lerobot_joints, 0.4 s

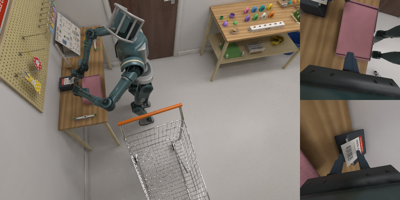R joints 83 11 -123 75 30 -50 15, 636 -63 892, 76 -1 -65, 65 0 76, 40. L joints 73 48 -83 91 98 -69 -52, 493 169 964, -1 -42 -91, -100 1 1, 0. Torso joints 472. Base. Camera 39 1155 2412, -5 -49 -87, -98 18 -4
{"right_j1.pos": 83.3, "right_j2.pos": 11.5, "right_j3.pos": -123.3, "right_j4.pos": 74.6, "right_j5.pos": 29.8, "right_j6.pos": -50.3, "right_j7.pos": 15.4, "right_grip.pos": 36, "left_j1.pos": 73.2, "left_j2.pos": 47.9, "left_j3.pos": -83.1, "left_j4.pos": 91.1, "left_j5.pos": 98.2, "left_j6.pos": -68.9, "left_j7.pos": -52.1, "left_grip.pos": 0, "t1.pos": 471.8, "forward.pos": 0.0, "left.pos": 0.0, "turn_left.pos": 0.0}

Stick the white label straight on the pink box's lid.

{"right_j1.pos": 83.2, "right_j2.pos": 11.4, "right_j3.pos": -123.3, "right_j4.pos": 74.5, "right_j5.pos": 29.9, "right_j6.pos": -50.3, "right_j7.pos": 15.4, "right_grip.pos": 29, "left_j1.pos": 73.2, "left_j2.pos": 47.8, "left_j3.pos": -83.1, "left_j4.pos": 91.0, "left_j5.pos": 98.2, "left_j6.pos": -68.8, "left_j7.pos": -52.1, "left_grip.pos": 0, "t1.pos": 471.8, "forward.pos": 0.0, "left.pos": 0.0, "turn_left.pos": 0.0}
